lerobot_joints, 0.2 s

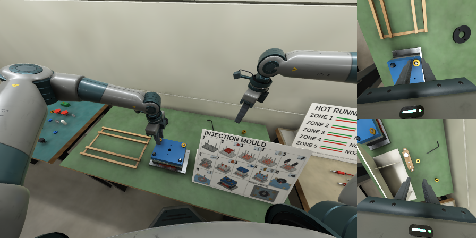R joints 115 62 -114 122 -81 83 13, 496 -344 1120, 0 0 -100, 69 -72 0, 41. L joints 94 23 -111 115 -95 71 -17, 501 59 979, 0 -1 -100, 94 -33 0, 33. Torso joints 818. Base. Camera 135 -10 1542, 67 -7 -74, -10 -100 0
{"right_j1.pos": 114.9, "right_j2.pos": 62.3, "right_j3.pos": -113.6, "right_j4.pos": 122.0, "right_j5.pos": -81.3, "right_j6.pos": 83.0, "right_j7.pos": 13.1, "right_grip.pos": 32, "left_j1.pos": 94.2, "left_j2.pos": 23.2, "left_j3.pos": -110.9, "left_j4.pos": 115.3, "left_j5.pos": -95.2, "left_j6.pos": 70.6, "left_j7.pos": -16.8, "left_grip.pos": 26, "t1.pos": 818.3, "forward.pos": 0.0, "left.pos": 0.0, "turn_left.pos": 0.0}

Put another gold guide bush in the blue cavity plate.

{"right_j1.pos": 107.9, "right_j2.pos": 59.9, "right_j3.pos": -115.6, "right_j4.pos": 120.9, "right_j5.pos": -87.9, "right_j6.pos": 76.3, "right_j7.pos": 32.1, "right_grip.pos": 32, "left_j1.pos": 95.7, "left_j2.pos": 23.6, "left_j3.pos": -109.9, "left_j4.pos": 116.1, "left_j5.pos": -93.3, "left_j6.pos": 71.7, "left_j7.pos": -17.3, "left_grip.pos": 30, "t1.pos": 818.4, "forward.pos": 0.0, "left.pos": 0.0, "turn_left.pos": 0.0}
